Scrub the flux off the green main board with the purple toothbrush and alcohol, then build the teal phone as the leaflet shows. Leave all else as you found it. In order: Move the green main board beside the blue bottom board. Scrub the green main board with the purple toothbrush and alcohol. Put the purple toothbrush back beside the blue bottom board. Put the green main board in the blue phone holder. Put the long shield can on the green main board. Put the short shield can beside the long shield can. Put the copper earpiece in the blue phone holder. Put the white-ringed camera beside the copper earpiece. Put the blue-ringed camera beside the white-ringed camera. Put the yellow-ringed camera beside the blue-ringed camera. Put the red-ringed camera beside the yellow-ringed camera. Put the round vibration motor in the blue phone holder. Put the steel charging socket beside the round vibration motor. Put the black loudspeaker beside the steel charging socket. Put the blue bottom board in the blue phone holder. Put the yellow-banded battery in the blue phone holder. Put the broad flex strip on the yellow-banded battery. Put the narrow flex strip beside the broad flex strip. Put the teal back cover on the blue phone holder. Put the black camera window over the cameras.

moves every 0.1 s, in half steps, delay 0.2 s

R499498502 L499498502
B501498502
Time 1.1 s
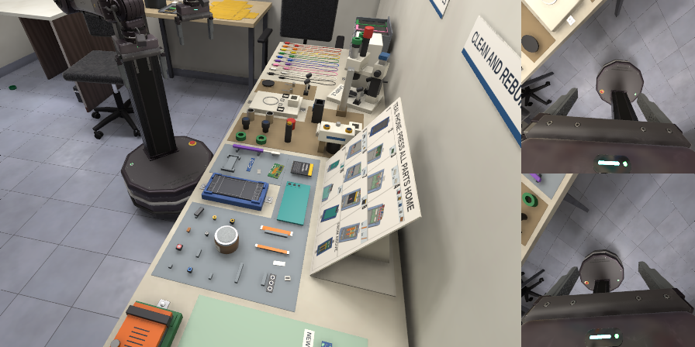C543 R407613479500600500417500445110e339567538 L435608556500600500417500444110e416558644

B502495508
L497500500 B505489516
B508483524
B510478531
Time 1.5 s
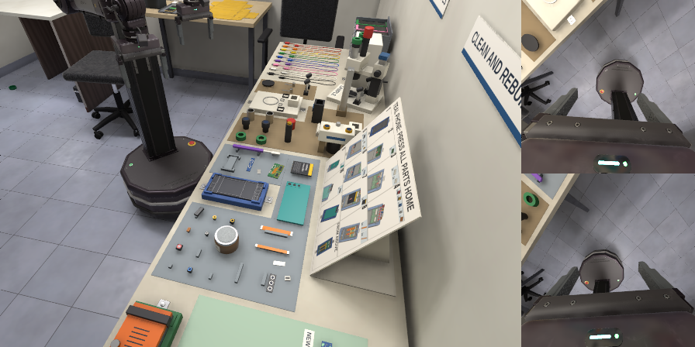C543 R408613479500600500418500443110e339567537 L435608556500600500418500443110e414558644

B512473539
B515468546
B518464552
B520460558
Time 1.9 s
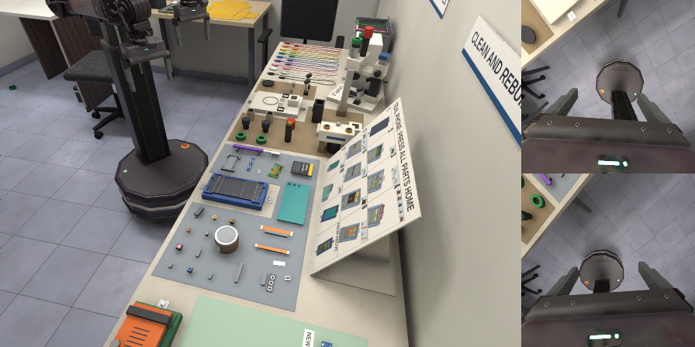C543 R414613474500600500424500435110e339567526 L432608553500600500424500435110e404559639

B521456563
B523453568
B525451572
B527449576
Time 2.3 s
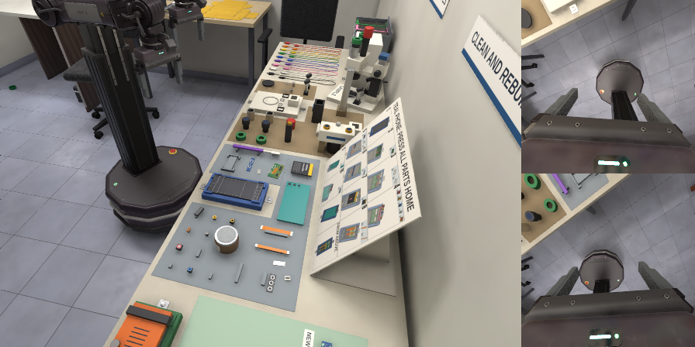C543 R425613466500600500437500422110e342567505 L429608548500600500437500422110e386559628

B528447579
B528446580
B529445582
B529445582
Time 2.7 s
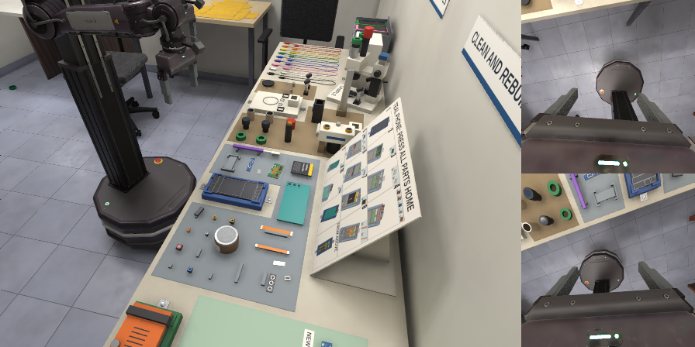C543 R441613460500600500457500410110e351567479 L426608540500600500457500410110e366559609

B529444582
B528445580
B527447578
B526449575
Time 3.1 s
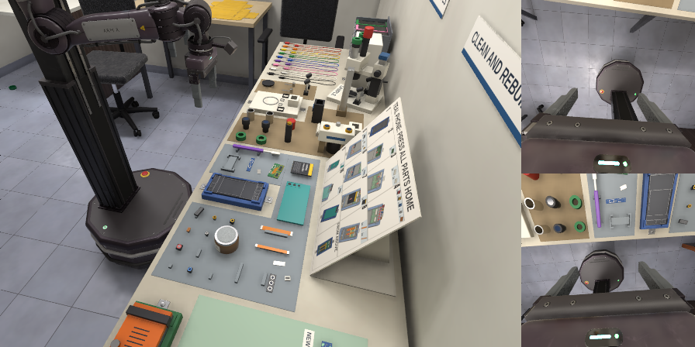C543 R459613458500600500481500402110e367567454 L424608532500600500481500402110e349559583

B525451573
B524453569
B522456564
B520460558
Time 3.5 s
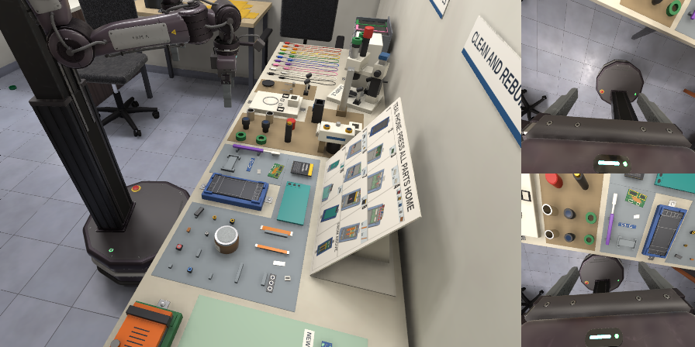C543 R476613460500600500504500400110e388567435 L425608524500600500504500400110e340559556

B517465552
B515469546
B513473539
B510478532
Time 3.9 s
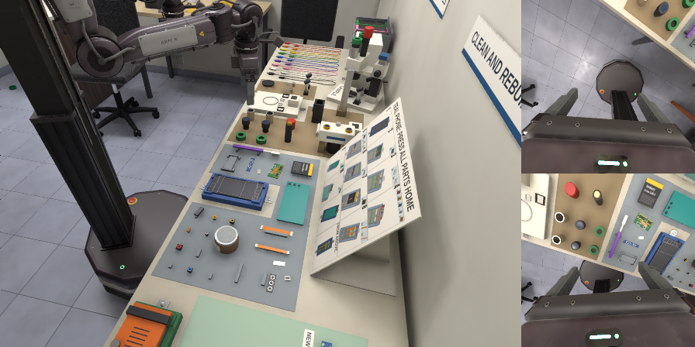C543 R488613464500600500521500402110e406567423 L427608518500600500521500402110e338558535

B507483524
B505488517
B503494509
hold
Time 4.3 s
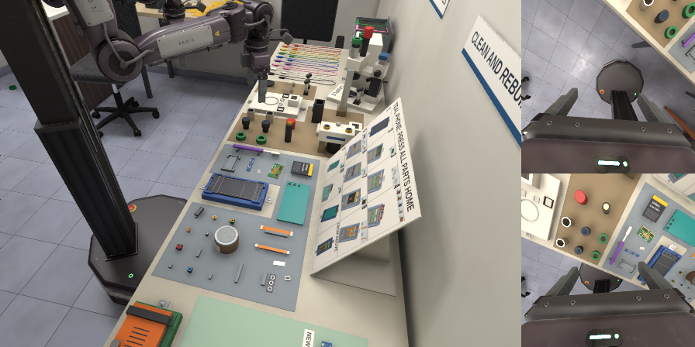C543 R494613467500600500530500405110e419567418 L428608515500600500531500405110e338558521

hold
hold
hold
Re500500510
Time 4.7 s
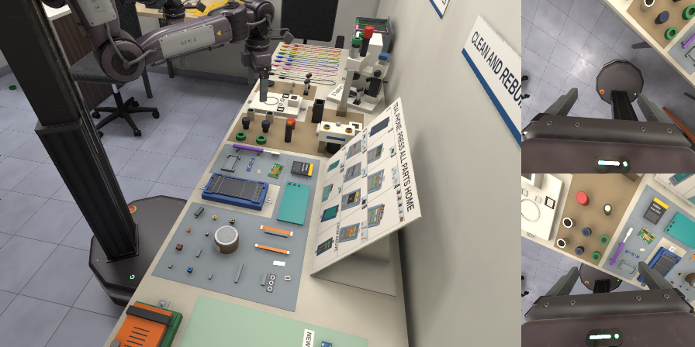C543 R494613468500600500531500405110e419567418 L428608516500600500531500405110e338558521

hold
Re500498513
R497504485500494500500
R494512462500480500500
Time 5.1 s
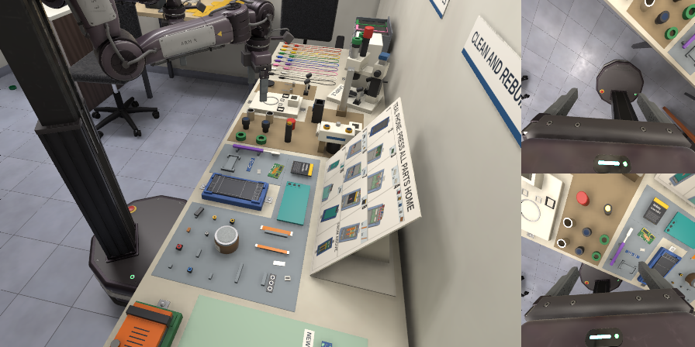C543 R494613468500600500531500405110e419568419 L428608515500600500531500405110e338559520

R492524435500466500500
R490536414500454500500
R490540399500448500500
R489542396500446500500
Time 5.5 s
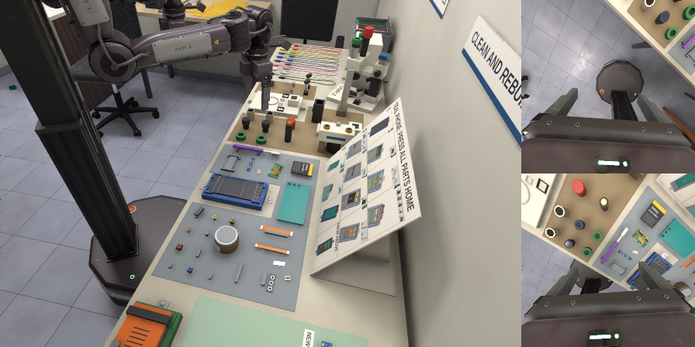C543 R493617458500600500548500412110e415568418 L428608516500600500531500405110e338558520

R489542396500446500500
R490540399500446500500
R491536410500450500500
R491530427498460499500
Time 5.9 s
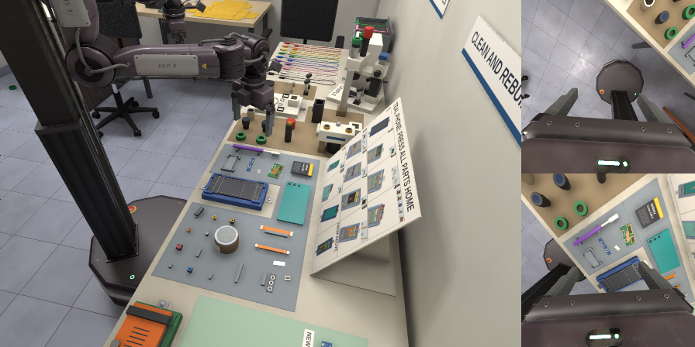C543 R491627435500600500579500439110e408568413 L428608515500600500531500405110e338558520

R494518452498474499500
R496506479
hold
hold
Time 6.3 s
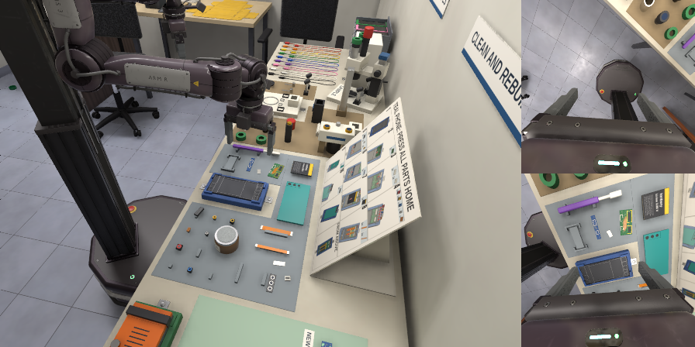C543 R490632421500600500592500462110e406568408 L428608515500600500531500405110e338558520

hold
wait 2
R498498499
hold
hold
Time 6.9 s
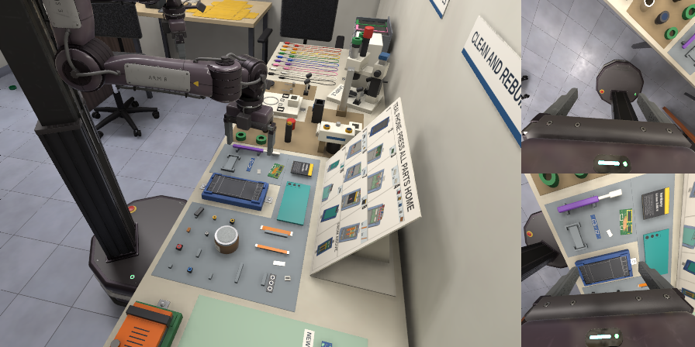C543 R490632422500600500592500462110e406568407 L428608515500600500531500405110e338558520

R500520503500500500460
R502546504500500500460e522498459
R511568506500500500460
R520582513
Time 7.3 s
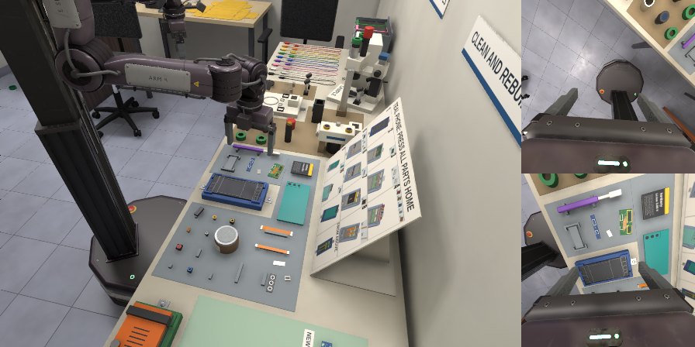C543 R490634422500600500592500462110e406568406 L428608515500600500531500405110e338558520

R539578522
R556562533501500498460
R570534544501498498460
R571512545
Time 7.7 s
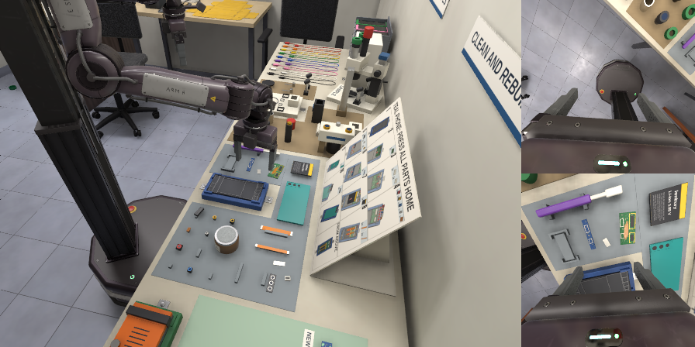C543 R495651425499600499592500462086e418567398 L428608515500600500531500405110e338559520

R550516533501500498500
R523530516
R505524504
hold
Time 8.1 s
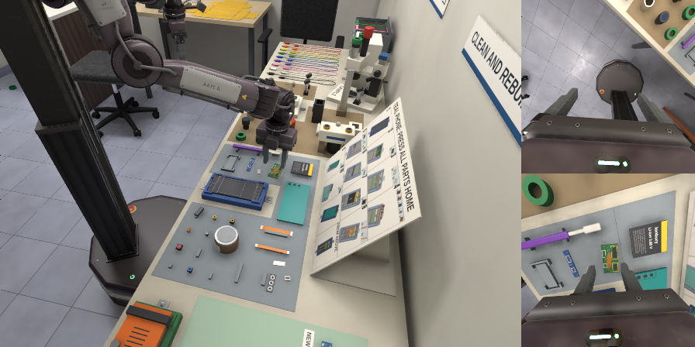C543 R510657433500600500593500462046e435564404 L429608516500600500531500405110e338558520

hold
hold
R500510500
R500520500500500500497
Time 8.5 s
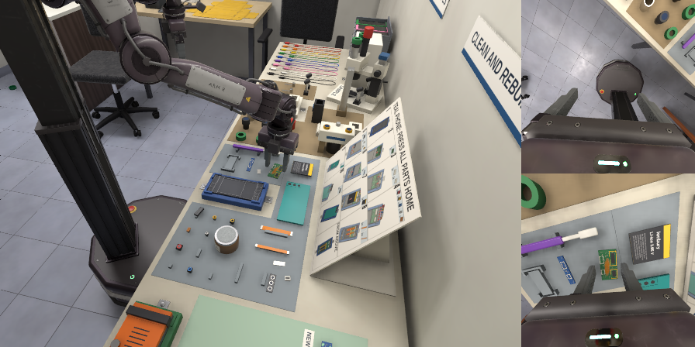C543 R510660434500600500593500462046e438563405 L428608515500600500531500405110e338558521

R499516502
R497508500
hold
hold
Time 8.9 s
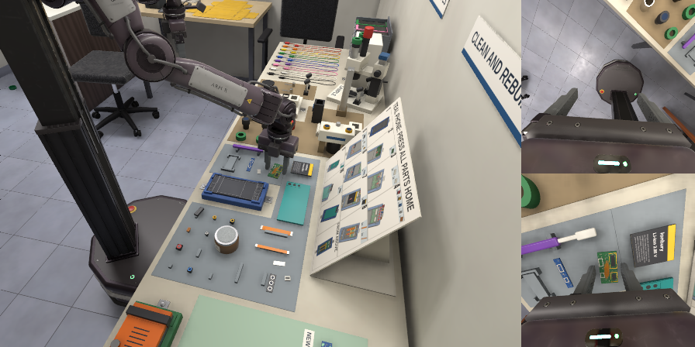C543 R511664434500600500593500462046e440562406 L428608515500600500531500405110e338558520

R497498500498500499497
hold
R498498499500500500497
hold
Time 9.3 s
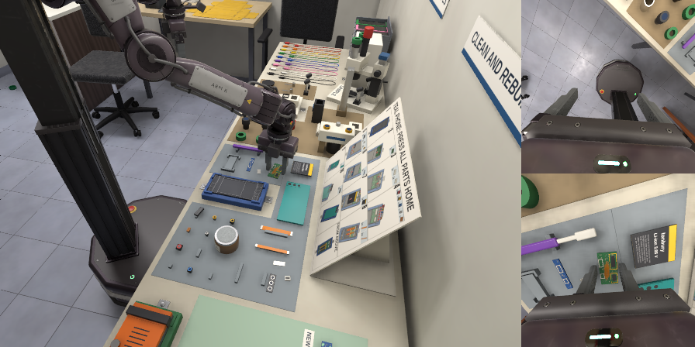C543 R510664434500600500593500462040e440562406 L428608515500600500531500405110e338558520

R497498500500500500497
hold
R499500502500500500497
hold
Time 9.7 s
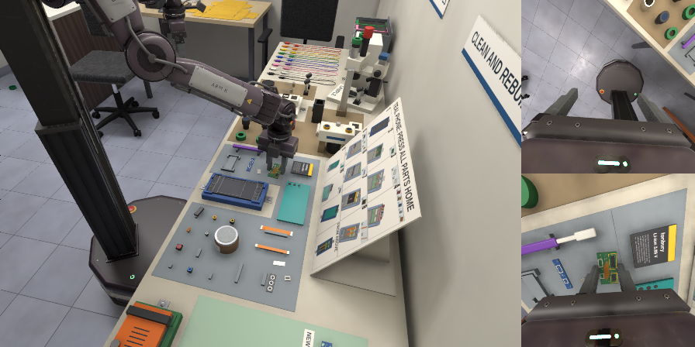C543 R510664434500600500593500462034e440562406 L428608515500600500531500405110e338558520

hold
R488484503
R474470505500498500500
R445474508500494500500
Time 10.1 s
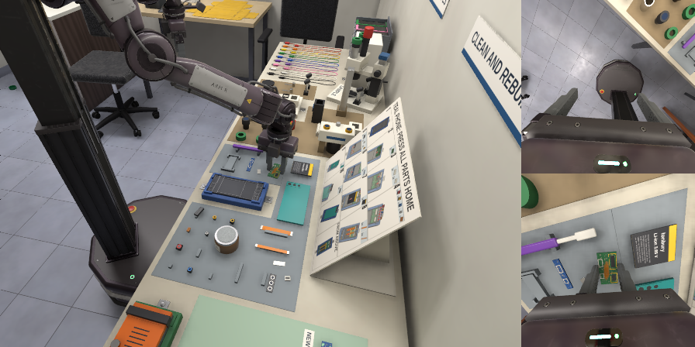C543 R510664434500600500593500462034e440562406 L428608515500600500531500405110e338558520

R421484515500490500500
R405492518500490500500
R405494518500490500500
R408494518500490500500
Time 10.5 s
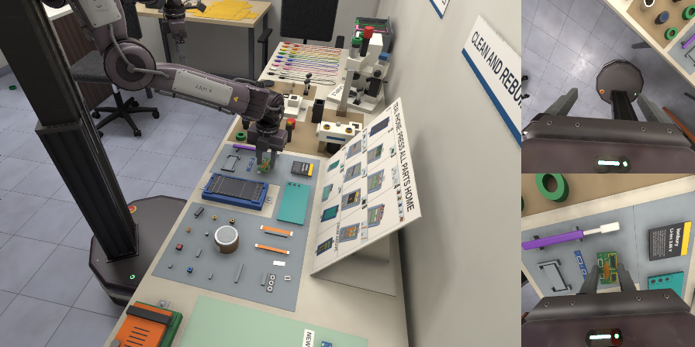C543 R500659436500600500594500466033e428566402 L428608515500600500531500405110e338558520

R415496518500490500500
R433508514500492500500
R455518509500494500500
R476514504
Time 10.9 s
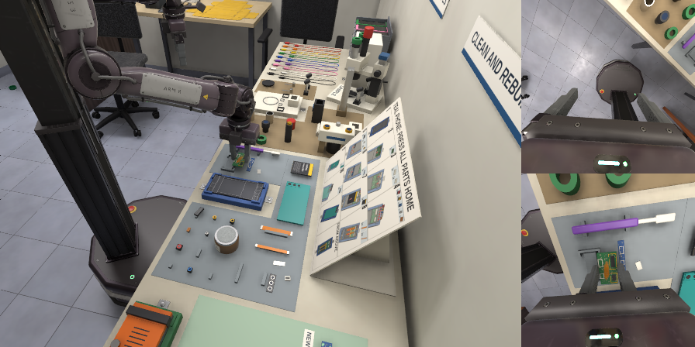C543 R480658440500600500596499473033e413567395 L428608515500600500531500405110e338559520

hold
hold
hold
R500502500
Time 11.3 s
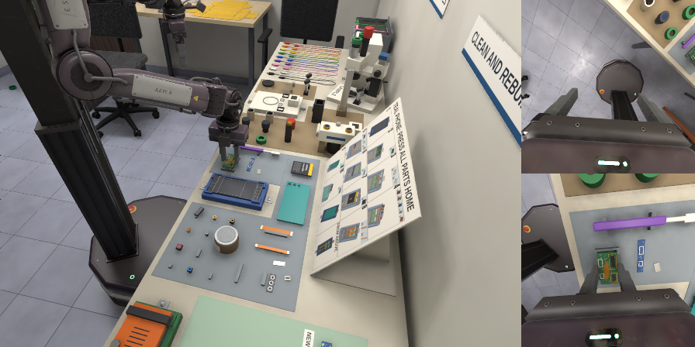C543 R474661441500600500597499476033e411566393 L428608515500600500531500405110e338559520

R500504500
R499504502
R497504500
hold
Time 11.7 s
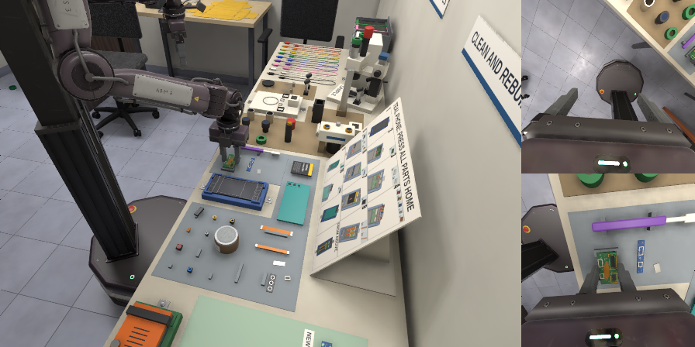C543 R474661441500600500597499476033e411566393 L428608515500600500531500405110e338559520

R498500499
hold
hold
R500498500500500500505
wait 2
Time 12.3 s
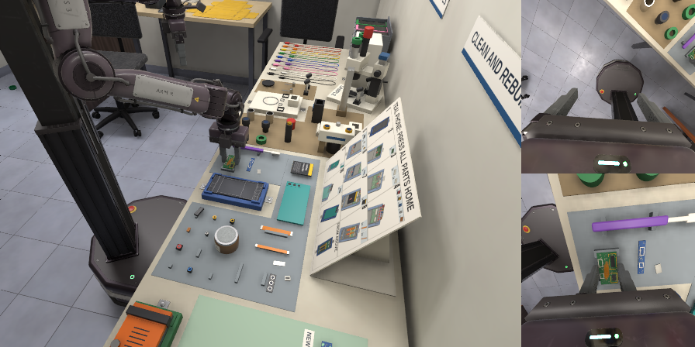C543 R474662441500600500597500476033e411566393 L428608515500600500531500405110e338559520

R497500500
hold
hold
hold
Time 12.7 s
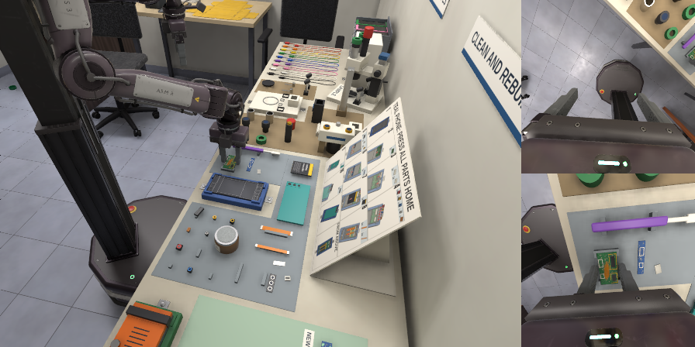C543 R474662441500600500597500476038e412566393 L428608515500600500531500405110e338559520

hold
R503480502500508500497
R509466505500520500500
R519472512500542500500
R529486518500562500500
R536490522500570500500
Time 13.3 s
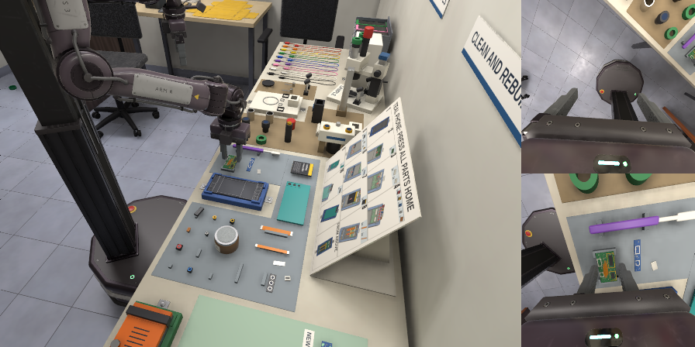C543 R475658442500600500595500469038e410567394 L428608515500600500531500405110e338559520

R536492522500572500497
R537492521501572498500
R535492520501572498497
R537490521498572499500
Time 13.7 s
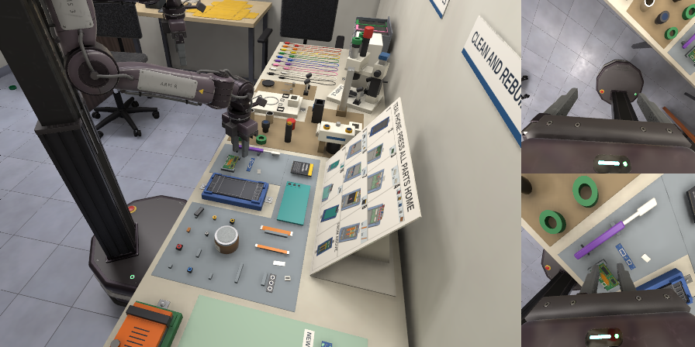C543 R484656447500600500563500422032e411568406 L428608515500600500531500405110e338559520

R536492522498572499497
R536492522500572500500
R533494520500568500500
R526504515500552500500
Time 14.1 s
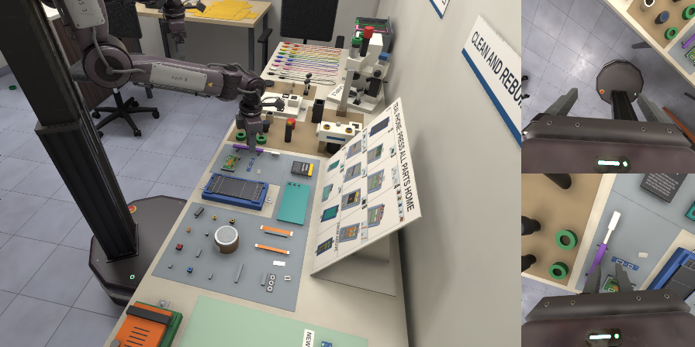C543 R491654451500600500519500402026e415568413 L428608515500600500531500405110e338559520

R515516509501534498500
R508512503501518498500
hold
R498498499498500499500
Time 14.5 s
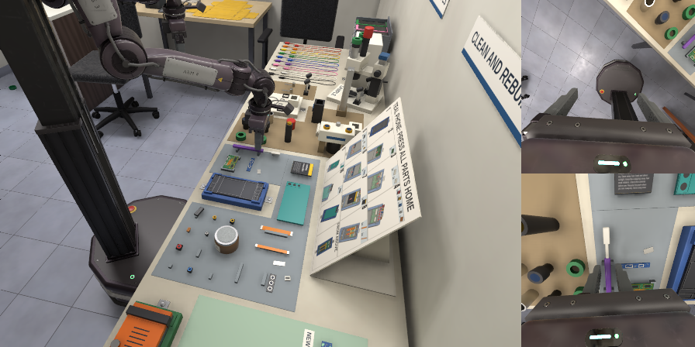C543 R497656455500600500478500402026e420567421 L428608516500600500531500405110e338558520

hold
hold
hold
hold
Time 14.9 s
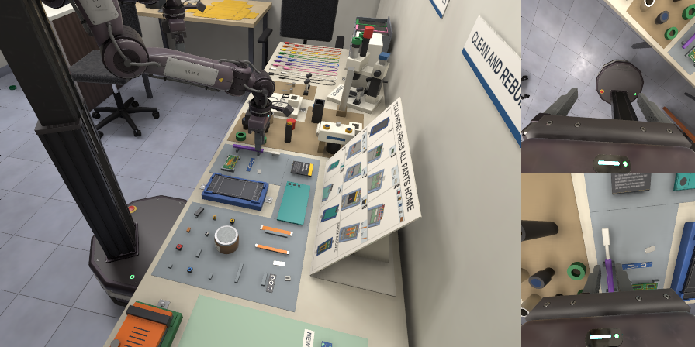C543 R497656455500600500476500403026e421567421 L428608515500600500531500405110e338558520

R500498497
hold
R500500497
hold
hold
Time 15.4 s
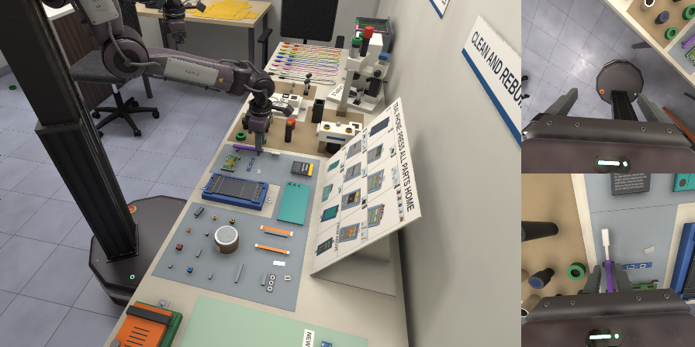C543 R497656455500600500476500403026e421567421 L428608515500600500531500405110e338558520

hold
R500508500
R499518502
R497516500
R498510499
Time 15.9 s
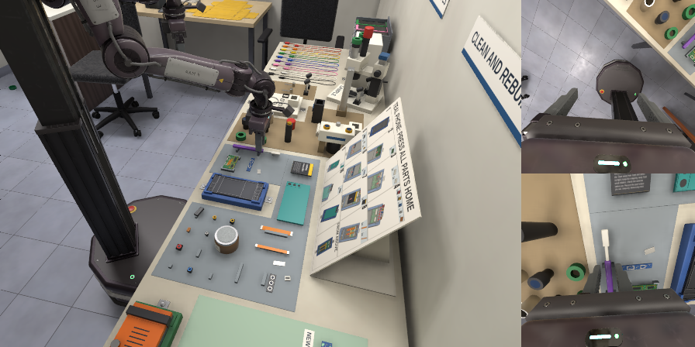C543 R498657455500600500476500403026e421567421 L428608515500600500531500405110e338558520

R498504499
hold
R498498499500500500474
hold
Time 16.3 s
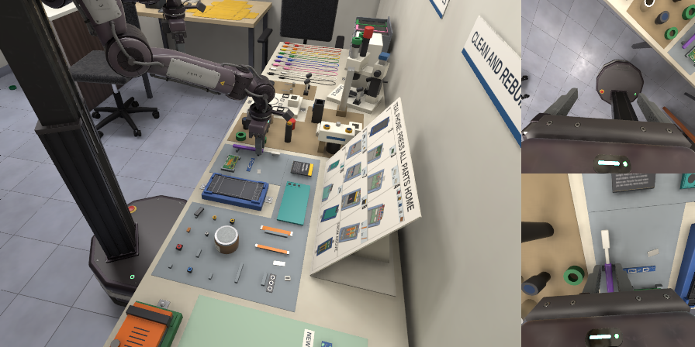C543 R498660455500600500476500403026e422566422 L428608515500600500531500405110e338558520

hold
hold
hold
hold
hold
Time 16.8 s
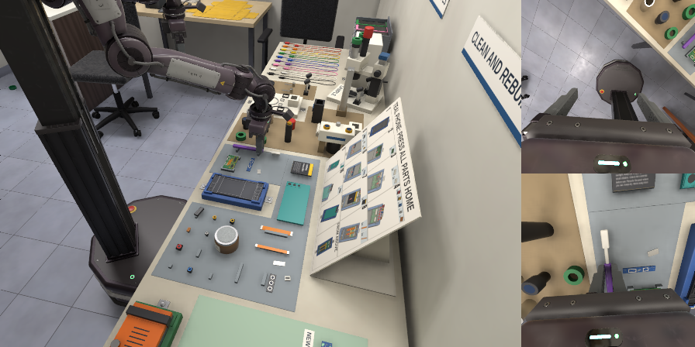C543 R498660455500600500476500403012e423566422 L428608515500600500531500405110e338558520

hold
R495476491
R490454477
R477462444
R464480412
R458490394
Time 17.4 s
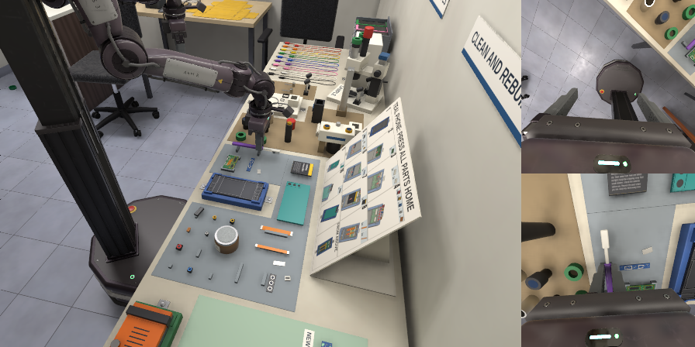C543 R497655453500600500476500403012e419567420 L428608516500600500531500405110e338558520

R459492393
R459492395
R459492395
R457492396
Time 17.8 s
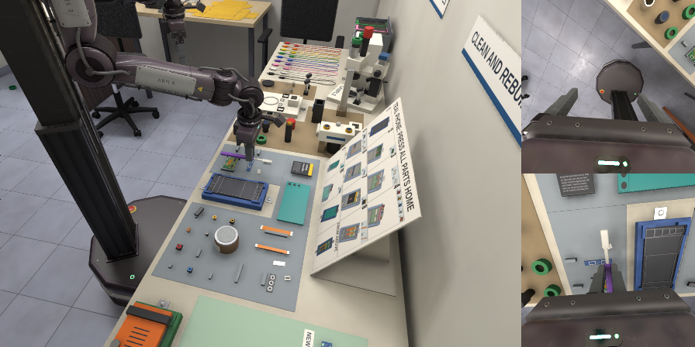C543 R489652432500600500476500403012e405568412 L428608515500600500531500405110e338558520

R457492396
R459492395
R459490395
R459492395
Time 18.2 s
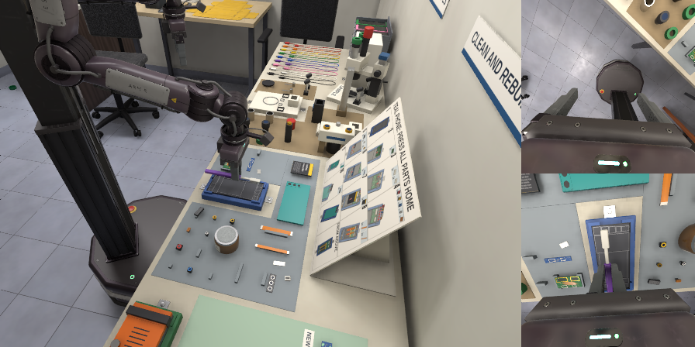C543 R480650409500600500476500403012e394567411 L428608515500600500531500405110e338559520

R459492395
R460490398
R462492402
R469506423
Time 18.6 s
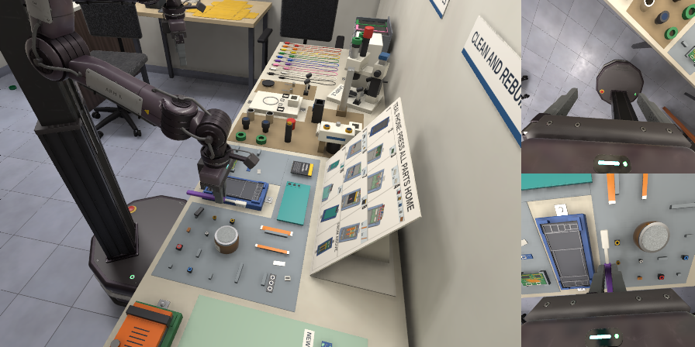C543 R471648386500600500476500403012e390566414 L428608515500600500531500405110e338559520

R477518447500500500500
R488518473
R495512491
R499506502
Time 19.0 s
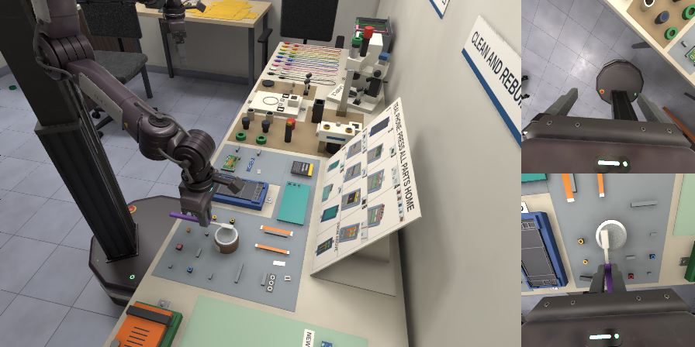C543 R465650369500600500476500403012e393566414 L428608515500600500531500405110e338559520

hold
hold
hold
hold
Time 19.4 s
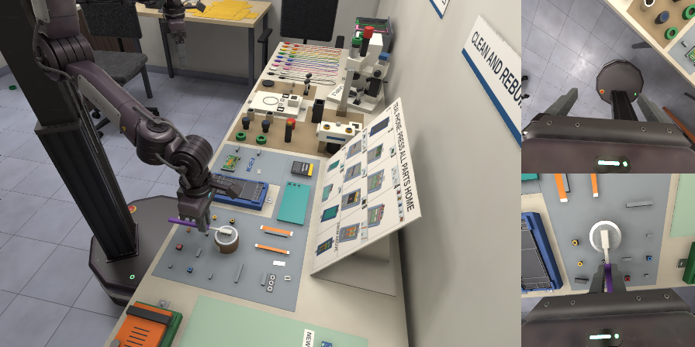C543 R464651367501600500476500403012e393566413 L428608515500600500531500405110e338559520

Re500500487
Re497500478
R497490500
R496466502
R499454524
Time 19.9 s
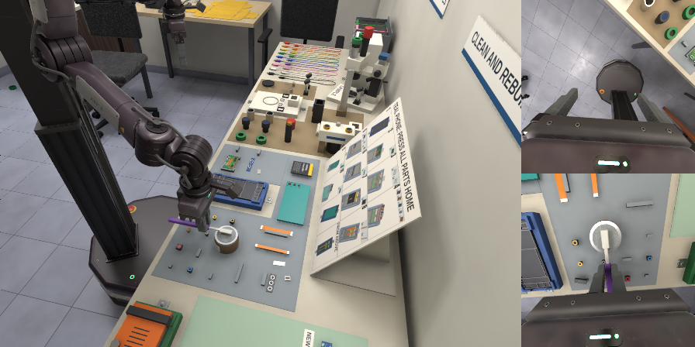C543 R464651367501600500476500403012e392566411 L428608515500600500531500405110e338559520

R496466565e468490518
R491482594e450484497
R487496606502500501500e448482483
R488504607502500504500e458484483
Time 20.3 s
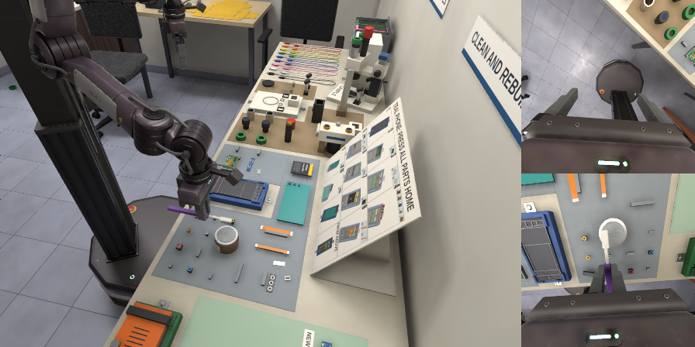C543 R464644374500600500476500403012e389565415 L429608515500600500531500405110e338559520

R490506608502500504500e471488482
R490506608502500507500
R489506610503500510500
R487504609505500514500
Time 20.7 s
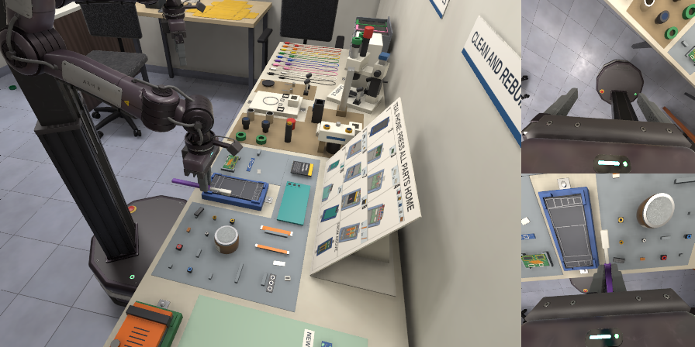C543 R462644397498600500476500403012e379562410 L428608515500600500531500405110e338559520

R486504610505500516500
R485506607507500520500
R485512605508500526500
R488524581506500522500
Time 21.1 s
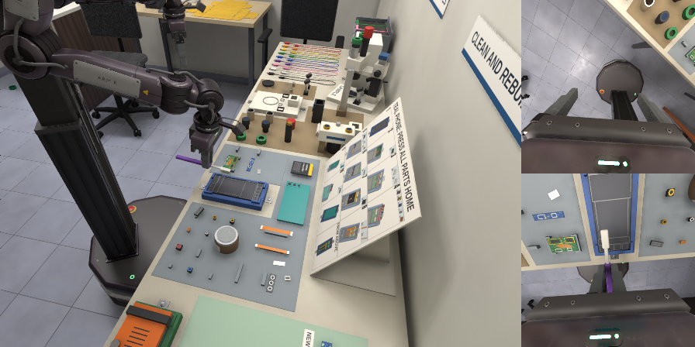C543 R459646424486599503476500403012e383564410 L428608515500600500531500405110e338559520

R494540541504500511500
R497542510
R497526500
R501512511
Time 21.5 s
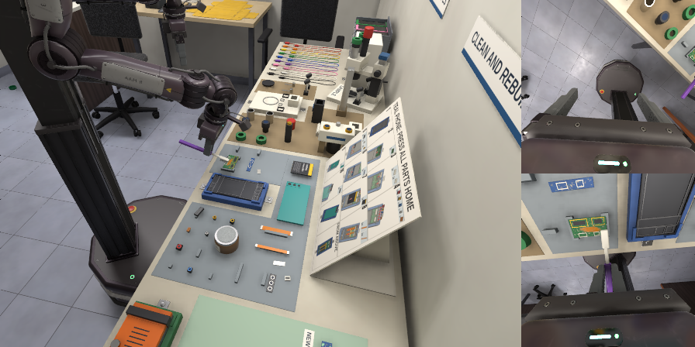C543 R457651438473596506476500403012e390566415 L428608516500600500531500405110e338559520

R509504535
R511502554
R512500560
hold
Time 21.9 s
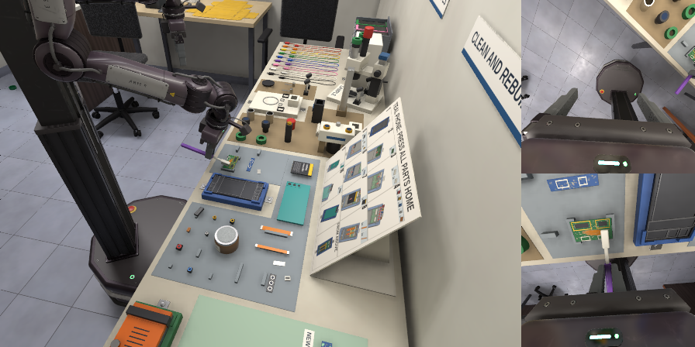C543 R458655442474596507475500403012e393566415 L428608515500600500531500405110e338558520

R495500486
R485500451
R482500438
hold
